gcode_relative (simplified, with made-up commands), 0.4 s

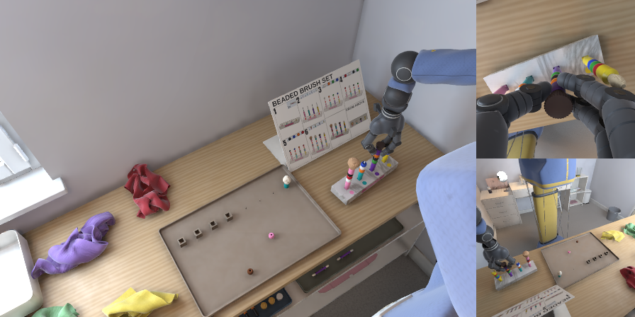R 538 -672 155, 1 0 -100, -46 -89 -1, 5, tips 0 -15 175, 15 11 176, -15 14 177. Base. Camera 133 215 1258, 50 -36 -79, -64 -77 -6

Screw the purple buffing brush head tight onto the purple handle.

G91 G1 X0.6 Y-1.1 Z-0.3 A0.5 B0.2 C-40.9 S0.0
M100 (thumb) 0.0 4.3 -2.6
M100 (index) 0.0 -3.4 -1.6
M100 (middle) 0.0 -3.6 -2.0
